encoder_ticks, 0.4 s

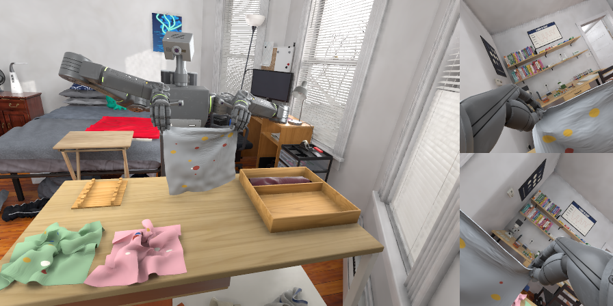R joints 125 39 -110 133 36 -80 106, 514 -72 282, 60 7 -79, 80 0 60, 0, tips 12 35 104, 18 42 105, 3 39 105, -11 39 102, -24 40 92. L joints 78 67 -62 136 36 -58 80, 513 155 283, 56 -37 -74, -80 0 -60, 0, tips 15 -43 101, 19 -50 107, 3 -40 103, -11 -39 102, -23 -41 92. Torso joints 629. Base. Camera 1273 -71 499, -89 26 -37, 25 96 8
3471,2486,801,3562,2460,1140,3258,0,12,35,104,18,42,105,3,39,105,-11,39,102,-24,40,92,2941,2812,1340,3598,2458,1384,2961,0,15,-43,101,19,-50,107,3,-40,103,-11,-39,102,-23,-41,92,629,0,0,2048

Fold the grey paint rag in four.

3420,2465,769,3457,2468,1229,3227,0,19,73,77,15,18,93,5,26,98,-11,39,102,-24,40,92,2921,2757,1303,3490,2476,1412,2913,0,19,-70,82,16,-24,93,4,-35,100,-11,-39,102,-23,-41,92,629,0,0,2048
